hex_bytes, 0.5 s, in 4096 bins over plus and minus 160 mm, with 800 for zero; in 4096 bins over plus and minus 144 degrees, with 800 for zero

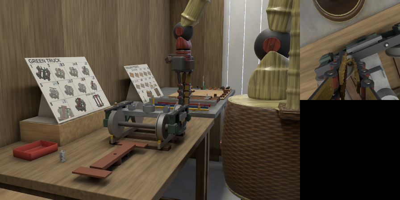R 136 188 1180, 0 100 0, -68 0 -73, 11. Base. Camera 364, 0 16 99, 100 1 0

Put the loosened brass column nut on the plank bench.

7F67FF8008008017EFD44800800800
